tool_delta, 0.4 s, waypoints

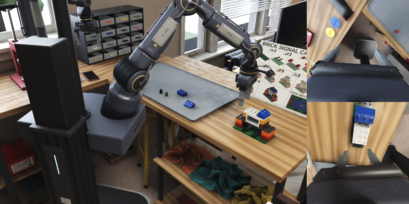R 373 568 1044, 0 100 -1, -61 -1 -79, 60. L -360 431 1465, 0 100 0, 96 0 -29, 110. Base. Camera 700, -1 48 88, 100 3 0

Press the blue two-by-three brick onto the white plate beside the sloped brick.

R378468514500500447500 L500500500500500500500 B500500500
